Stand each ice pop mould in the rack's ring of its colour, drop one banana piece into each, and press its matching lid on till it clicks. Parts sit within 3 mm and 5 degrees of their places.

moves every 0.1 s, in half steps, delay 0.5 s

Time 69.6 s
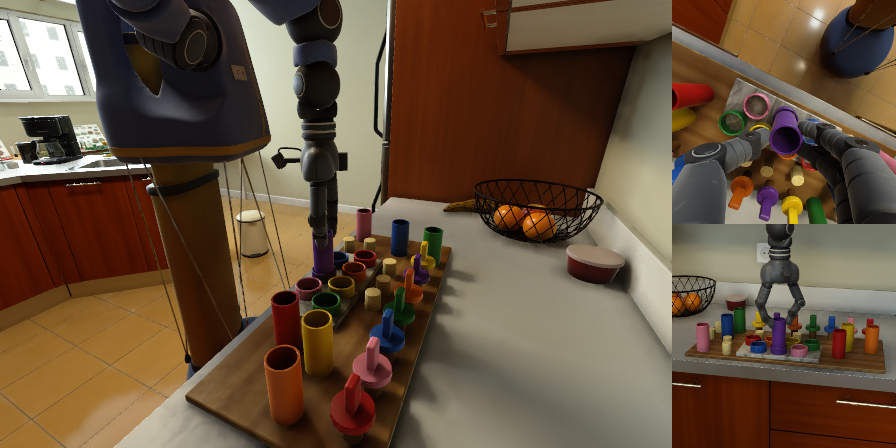C522 R492559391500600500506500600031t500473676i515527678m485526678e416409347

R497506503
R499506504
R499504504
hold
R499496501
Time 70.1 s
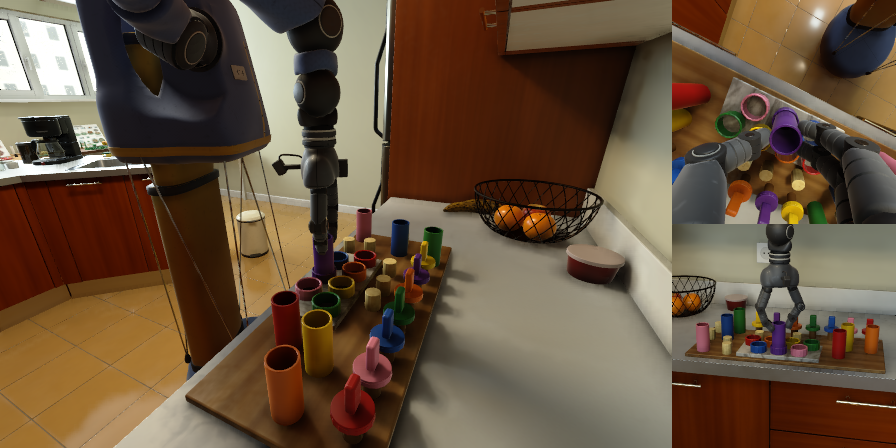C522 R492562391500600500506500600031t500473676i515527678m485526678e417410347

hold
Rt500507498i500493498m500494498
R497500503t500503499i500497499m500498499
R499502501t500499500i500501500m500501500
R500500503t500498500i500502500m500502500
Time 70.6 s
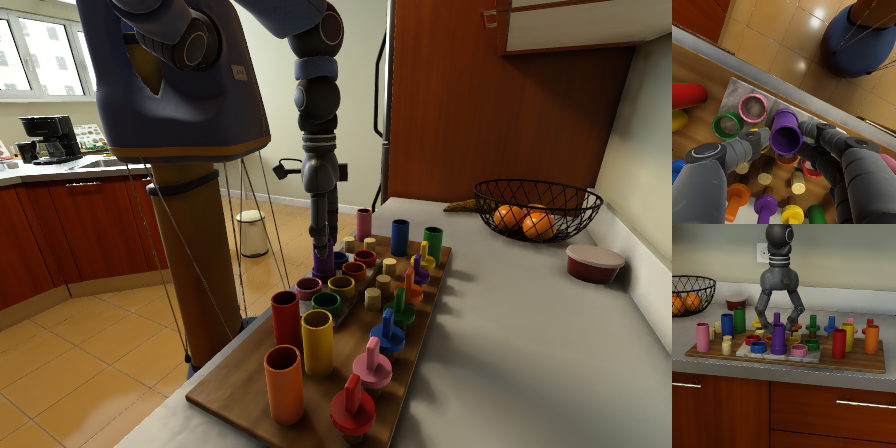C522 R492563391500600500506500600031t500473676i515527678m485526678e418411347

Rt500497500i500503500m500503500
Rt500496500i500504500m500504500
R497494503t500495500i500505500m500506500
R499478501t500496500
R499460499
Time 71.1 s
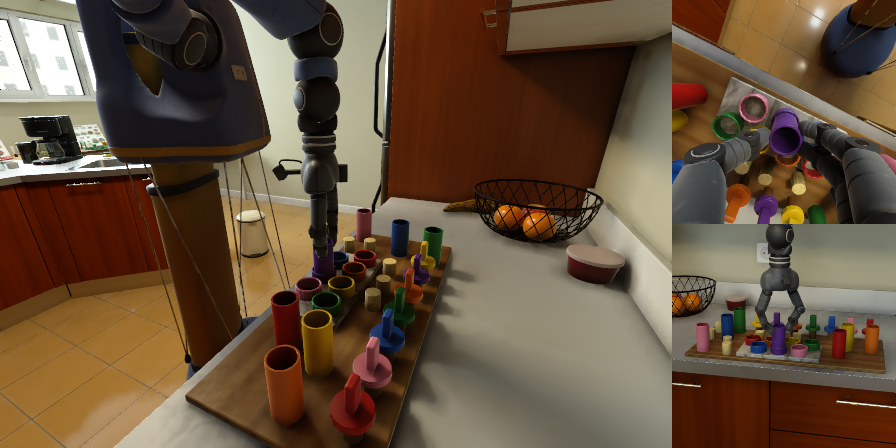C522 R492564391500600500506500600035t500471677i515528678m485527678e418411347

R496454477
R497460451
R499474425
R501488411
R501494405
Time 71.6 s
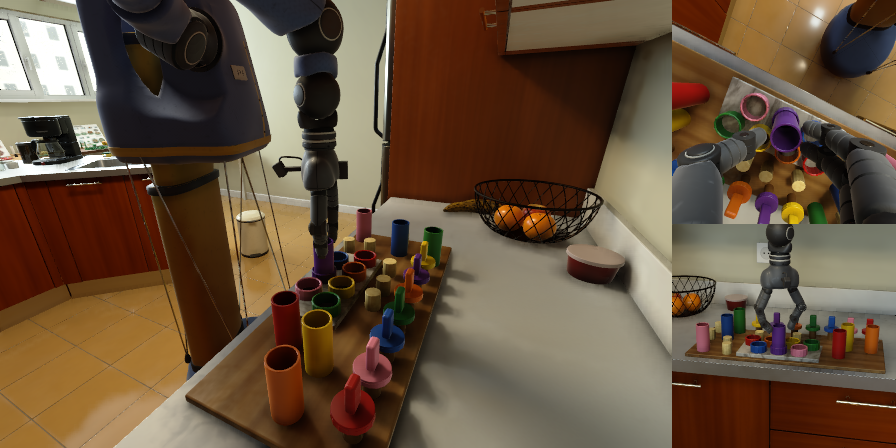C522 R492559390501600500506500600047t500465677i515534678m485534678e415410347

R501494402
R499494404499500501500
R499494407e492500500
R500494412
R498496419
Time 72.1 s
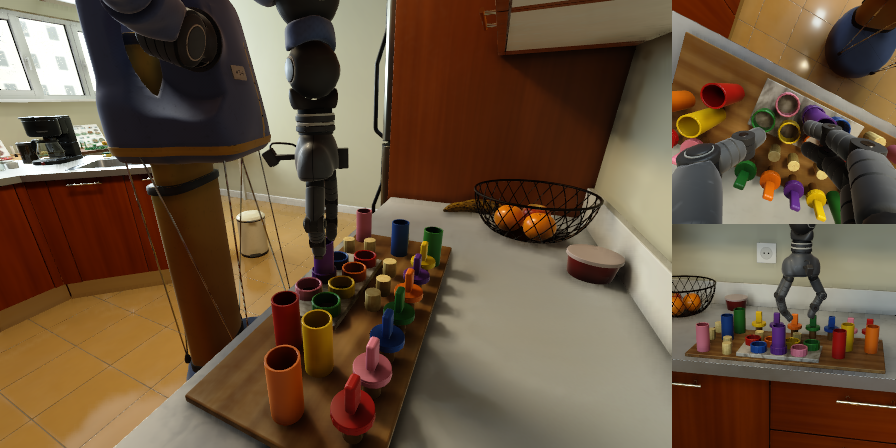C522 R493554367501600501506499600047t500465677i515534678m485534678e402411345

R497500432
R499504445
R499514466
R498520485
R497514497
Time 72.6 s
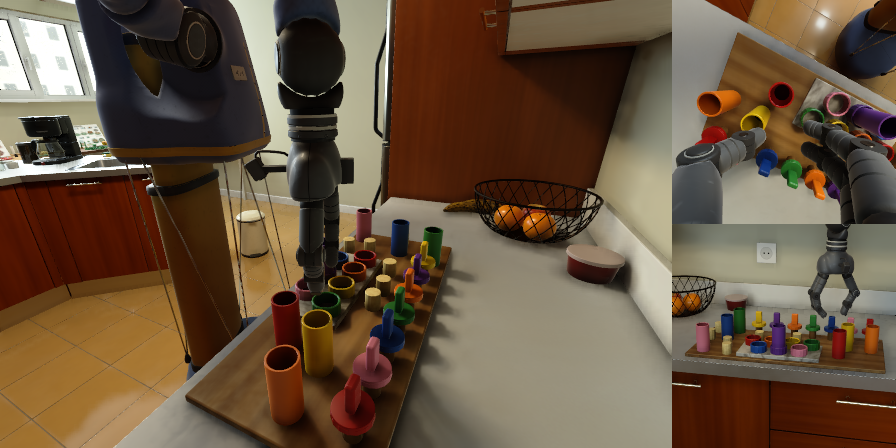C522 R493554342500600501506499600047t500465677i515534678m485534678e398412345

R499502501
hold
hold
R499508501
R497522500500502500500
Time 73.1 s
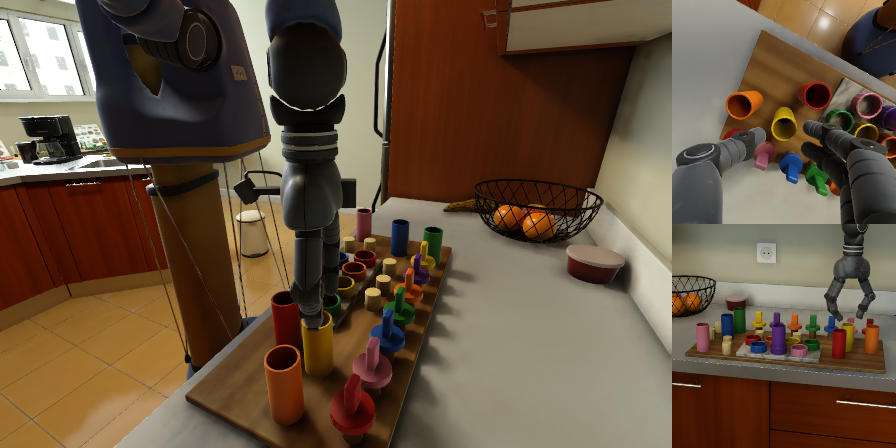C522 R493558335500600501506499600047t500465677i515534678m485534678e399414344

R496528502
R497524503
R497516503
R497508503
R497502503
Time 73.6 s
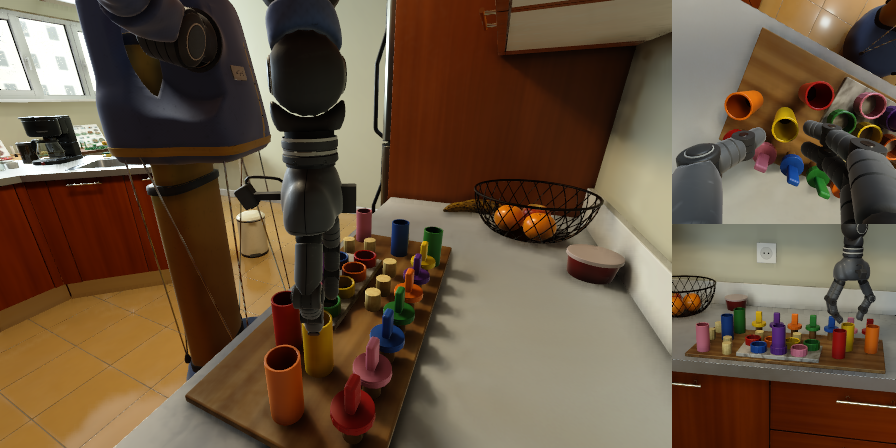C522 R493561335500600500506500600047t500465677i515534678m485534678e400416344

hold
hold
hold
R497498503t500505500i500495500m500495500
R499502504
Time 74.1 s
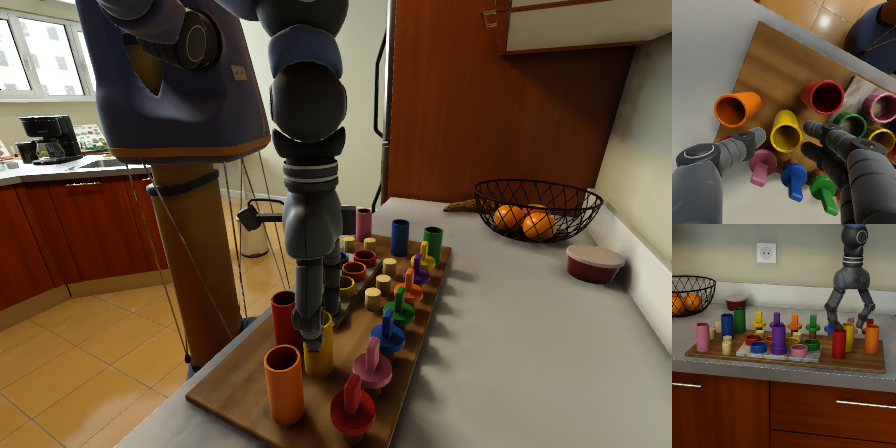C522 R493566335500600500507500600047t500465677i515534678m485534678e401419343

Rt500505500i500495500m500495500
R497498503t500505500i500495500m500495500
Rt500505500i500495500m500495500
Rt500501500i500499500m500495500
Rt500501499i500498499m500499499
R497492503t500505498i500496498m500498499
R499476504500502500500t500509497i500494498m500496498
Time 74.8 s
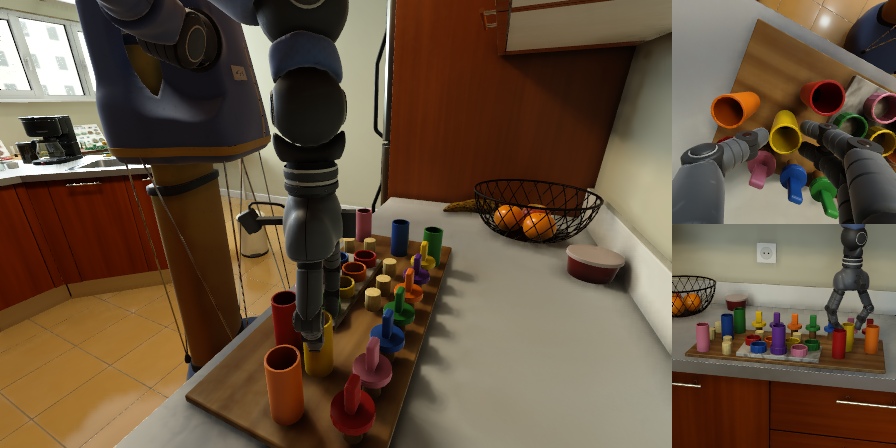C522 R493567335500600500507500600036t500470677i515529678m485529678e401420343

R499458510500506500500t500509498i500494499m500495499
R504450531499512499500i500493499
R508454556500516500500i500493498m500495499e503482506
R513466577500522500500i500492498
R518478593500524500500t500508497m500494498
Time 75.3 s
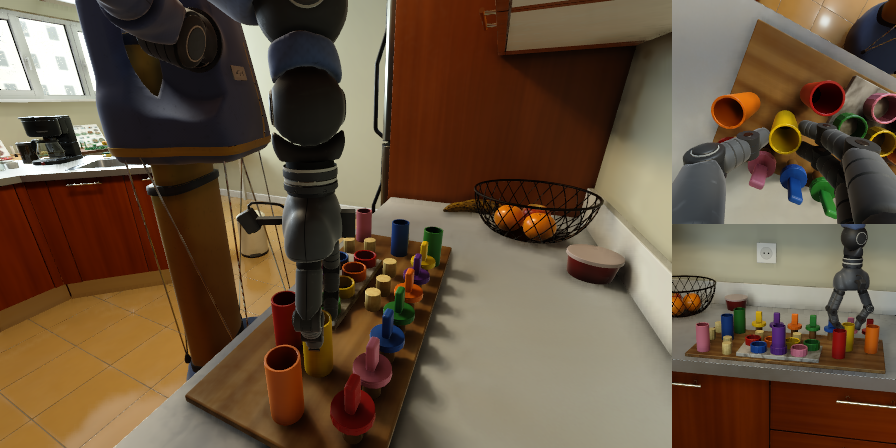C522 R493566335500600500507500600033t500472676i515527678m485526678e401419343

R519486597500524500500
R516486594501524501500
R515486587501522501500
R514486582501520499500
R511492570501518499500
